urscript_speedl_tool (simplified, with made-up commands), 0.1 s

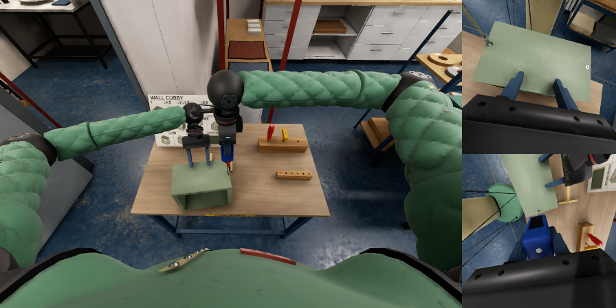R -12 462 361, 0 100 0, -6 0 100, 42. L -134 645 406, 9 76 -65, -99 0 -14, 60. Base. Head 0 54. Camera 860, 0 82 58, 100 0 0

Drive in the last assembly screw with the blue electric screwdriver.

right: speedl(in_tool([0.000, 0.000, 0.006, 0.00, 0.00, 0.00]), a=5)
right: rq_move(252)
left: speedl(in_tool([0.000, 0.000, 0.000, 0.00, 0.00, 0.00]), a=5)
left: rq_move(115)
set_base([0.000, 0.000, 0.00])
set_head([0.00, 0.00])
